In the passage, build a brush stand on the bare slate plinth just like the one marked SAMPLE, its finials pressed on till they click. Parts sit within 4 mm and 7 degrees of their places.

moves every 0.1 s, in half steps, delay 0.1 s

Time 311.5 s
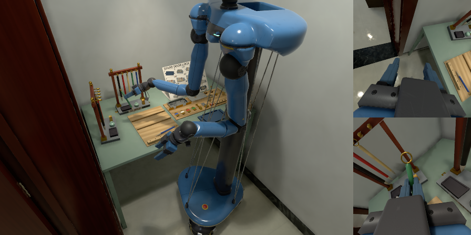C538 R401709581410537479489528595010e526681561 L476699431434575508500489599062e582679463

R458480462509482529500
R461484456509482529500
R460482448509484529500
R457478442511486531500
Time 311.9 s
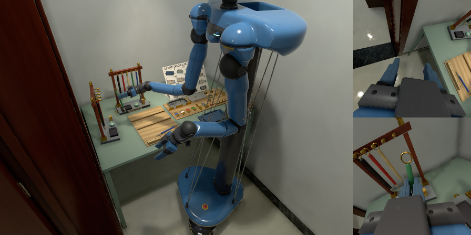C538 R392705572407518468471517594010e519680563 L476699431434575508500489599062e582679463

R449470441513492531500
R436464445513498527500
R435468455510500517500
R449484471
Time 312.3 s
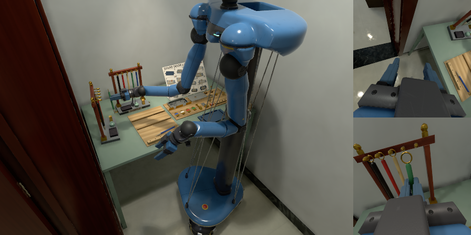C538 R381699560407502464464503593010e511678563 L476698431434575508500489599062e582679463

R468496487
R487500495
R500500500
hold
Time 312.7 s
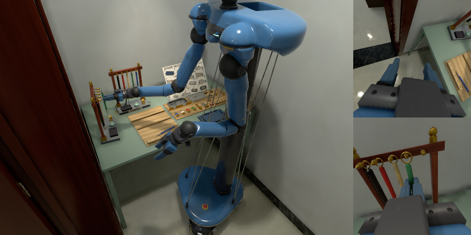C538 R373697556407501464464500593010e504676563 L476699431434575508500489599062e582679463

hold
hold
R492498497500500502500
R483496492
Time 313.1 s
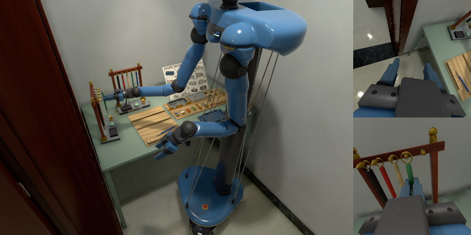C538 R373697556407501464464500593010e503676563 L476699431434575508500489599062e582679463

R475496489
R471498489
R471500489
R473502489
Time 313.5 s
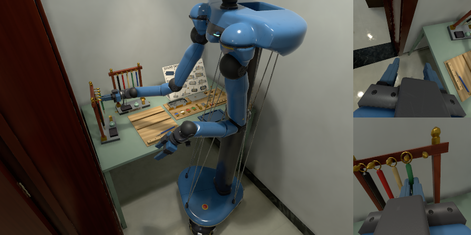C538 R367696554407500464464500593010e497673563 L476699431434575508500489599062e582679463

R481504492
R492504497
R498506498
R500504500
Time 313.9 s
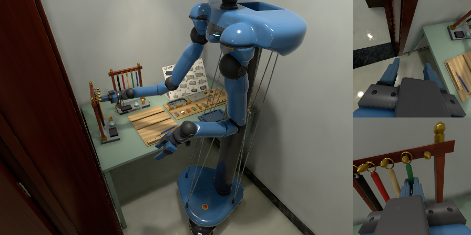C538 R364698553407500464464500593010e493671563 L476699431434575508500489599062e582679463

hold
hold
hold
R500500500500500500518
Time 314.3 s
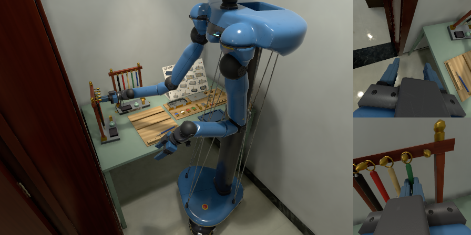C538 R364698553407500464464500593010e493671563 L476699431434575508500489599062e582679463

hold
hold
hold
hold
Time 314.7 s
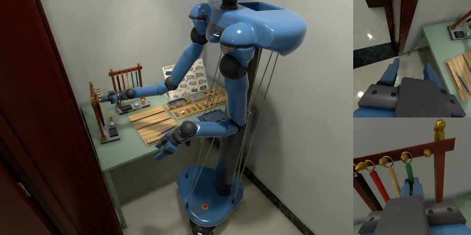C538 R364698553407500464464500593010e493671563 L476699431434575508500489599062e582679463

hold
hold
hold
R506498501
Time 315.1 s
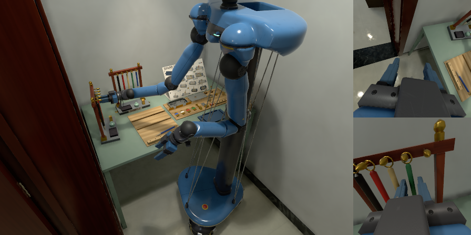C538 R364698553407500464464500593028e493671563 L476699431434575508500489599062e582679463

R517498506
R531500511
R542500516
R560502518504498498500
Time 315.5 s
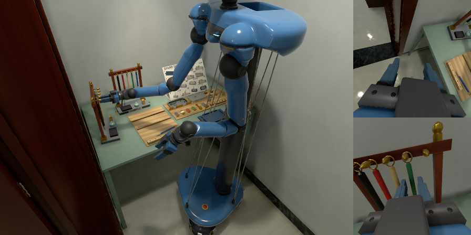C538 R369698554407500464464500593028e500674563 L476699431434575508500489599062e582679463

R582508515509496493500
R589520506512496485500
R578534498517498476500
R567544491519498472500
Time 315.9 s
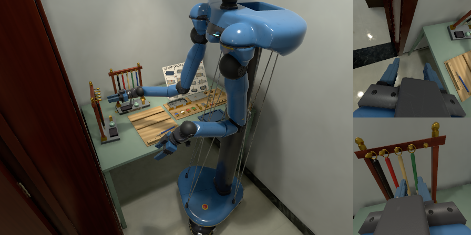C538 R386701557408512463462496592028e518680561 L476698431434575508500489599062e582679463

R561548485519500472500
R562546481519502470500
R568542480519502468500
R576540478519502468500
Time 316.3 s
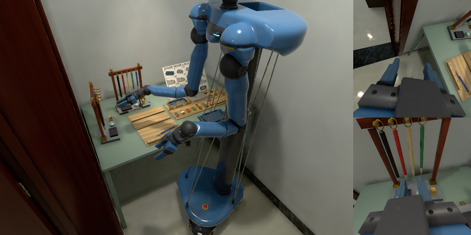C538 R400712553413537467461491592028e531682557 L476699431434575508500489599062e582679463

R585538471519502470500
R591536470517502470500
R595536469517500468500
R593538472514496466500
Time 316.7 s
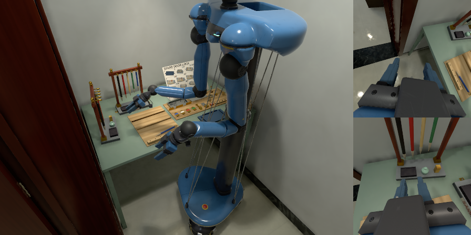C538 R420720547425561475460488591028e545681556 L476699431434575508500489599062e582679463

R592540476514494466500
R591542482514492466500
R591542486514492466500
R592542492514492466500
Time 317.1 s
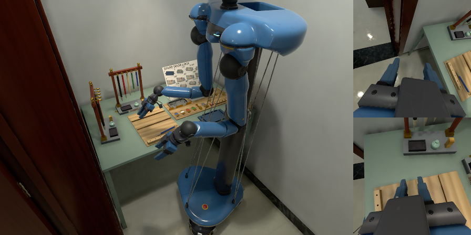C538 R438727543441578480454489588028e552680557 L476699431434575508500489599062e582679463

R590540496512492466500
R590538498512492466500
R591536502514492466500
R589532506514492466500
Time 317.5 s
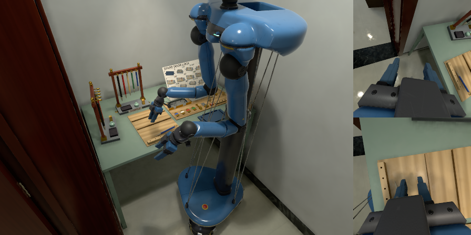C538 R460737542466593487446492584028e560678560 L476699431434575508500489599062e582679463

R590530510514492466500
R590528512514492466500
R588528515512492466500
R568528513509494475500
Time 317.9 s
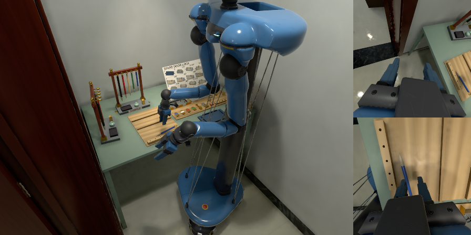C538 R478743544488599496441496581028e563677562 L476699431434575508500489599062e582679463

R531524505505498487500
R506518501
hold
hold
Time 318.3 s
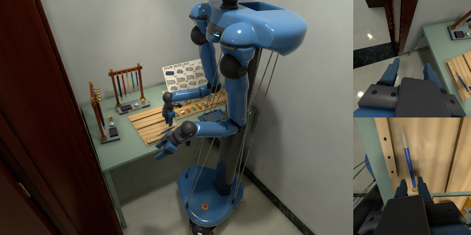C538 R487748546500600500439500579028e564677563 L476699431434575508500489599062e582679463

hold
hold
R500502498500500500508
hold
R500504500
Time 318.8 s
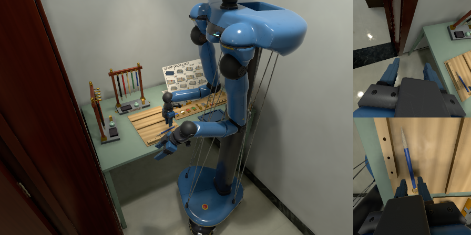C538 R487748546500600500439500579028e564677563 L476698431434575508500489599062e582679463

R500506500
R500510500
R500514500
R500522500
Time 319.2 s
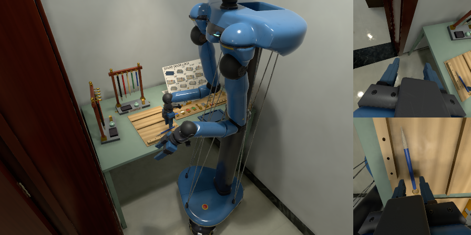C538 R487750546500600500439500579036e563677563 L476699431434575508500489599062e582679463

R500528500
R502532500
R502530500
R500524500
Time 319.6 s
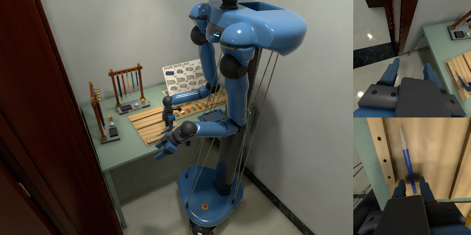C538 R487756546500600500439500579036e562678562 L476699431434575508500489599062e582679463

R500516500
R500508500
hold
hold
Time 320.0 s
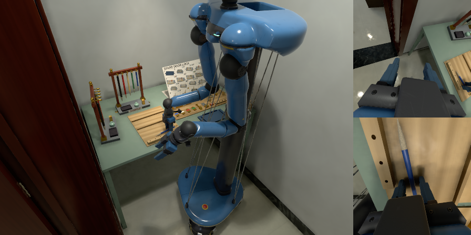C538 R487760546500600500439500579036e562678562 L476699431434575508500489599062e582679463

R500500500500500500464
hold
hold
hold
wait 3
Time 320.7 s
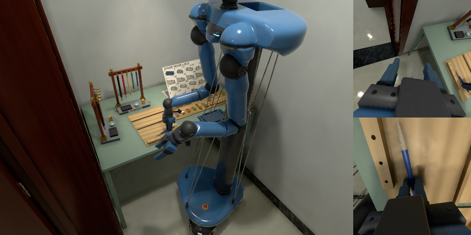C538 R487760546500600500439500579010e561678562 L476699431434575508500489599062e582679463

hold
R500498500
R500492500
R500482500
R500468500
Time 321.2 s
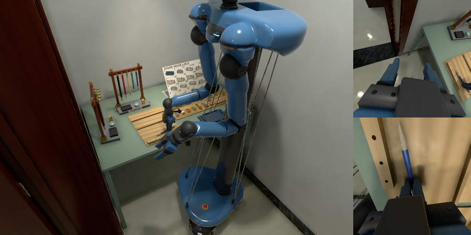C538 R487759546500600500439500579010e562678562 L476699431434575508500489599062e582679463

R498458500500502498500
R490466501495514494500
R478478500491526491500
R470484499489532489500
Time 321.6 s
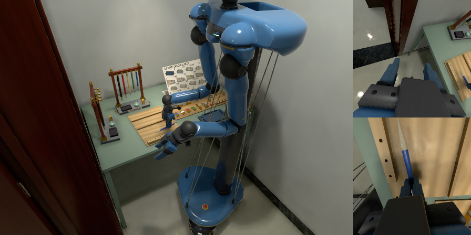C538 R485751546502600497445503583010e560678560 L477698431434575508500489599062e582679463

R470486499489532487500
R470486499487530487500
R470486499485530488500
R470484499485530490500
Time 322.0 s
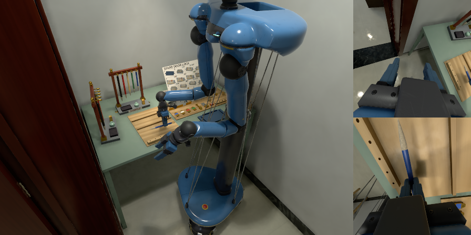C538 R478748545510599486467516593010e551681557 L476699431434575508500489599062e582679463

R468482499483530490500
R468482501483530488500
R468480503481528488500
R466478504481528490500
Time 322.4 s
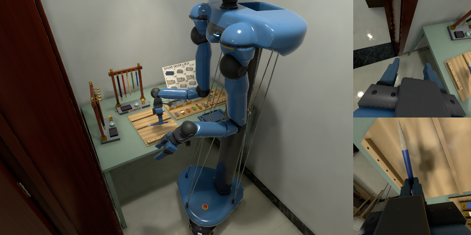C538 R471744546513595471492531595010e542682556 L476698431434575508500489599062e582679463

R464478504481528490500
R466476504479528488500
R466476504477528490500
R466476506477526492500
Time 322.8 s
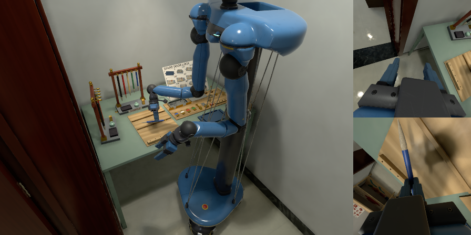C538 R464739547512587453515545588010e533682557 L476699431434575508500489599062e582679463

R464474506477526490500
R464472506477526490500
R464474506475526493500
R464474506475526493500
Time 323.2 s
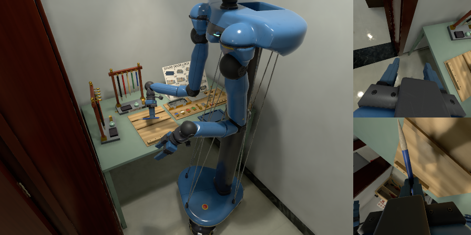C538 R456733548507576436535558573010e526681560 L476699431434575508500489599062e582679463

R464474506475526493500
R464472504475526495500
R462474504477526494500
R460474506477526492500
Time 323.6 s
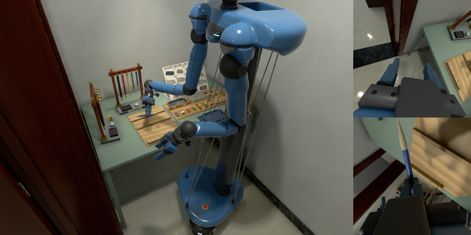C538 R448728549496563422551568552010e522681563 L476699431434575508500489599062e582679463

R460474506475528493500
R460476504475528493500
R460476504477526492500
R458476507477526492500
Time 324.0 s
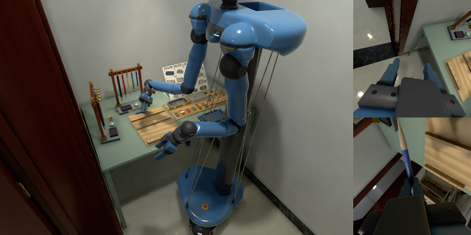C538 R439722550482548414564572527010e519680565 L476699431434575508500489599062e582679463

R456478507477528492500
R456478507477528490500
R456478507477526490500
R455480509477526490500
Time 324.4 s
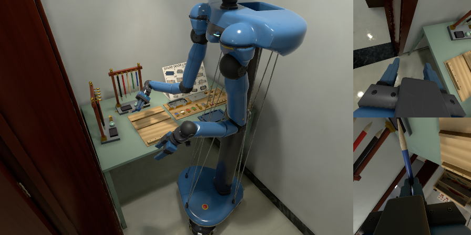C538 R429717552467534412572570501010e517679567 L476699431434575508500489599062e582679463

R455480509479528490500
R455480511479528490500
R455482511477526490500
R453482511477526488500
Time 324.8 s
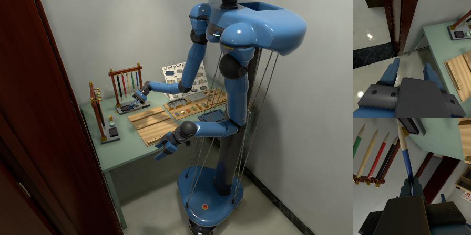C538 R420713554454524415574563477010e516679567 L476699431434575508500489599062e582679463

R453482513479528488500
R451484515479528488500
R451484515477526488500
R451482515477526490500
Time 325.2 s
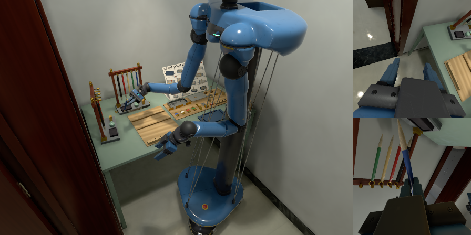C538 R408709557437513424571548449010e513678568 L476699431434575508500489599062e582679463

R452484517477526490500
R452484519477526488500
R452482517477526488500
R450482518477526490500
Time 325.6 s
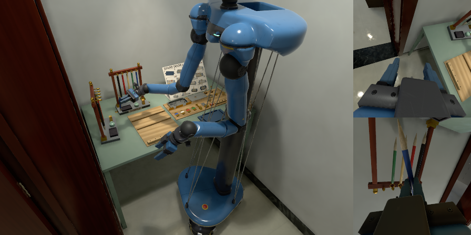C538 R397706561424506435563531429010e511678567 L476699431434575508500489599062e582679463

R448482520477528490500
R448478518477528490500
R445476516477526492500
R437474513477526492500
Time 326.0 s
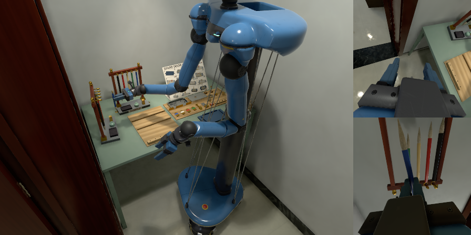C538 R385701565413502451548513413010e508677567 L476699431434575508500489599062e582679463

R433472509479524494500
R443482498488514497500
R459492490496506498500
R479498492
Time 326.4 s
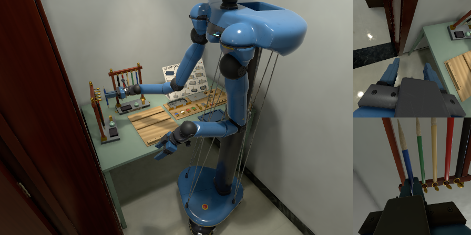C538 R372697566407500464536500407010e500674566 L476699431434575508500489599062e582679463

R494500497
hold
hold
hold
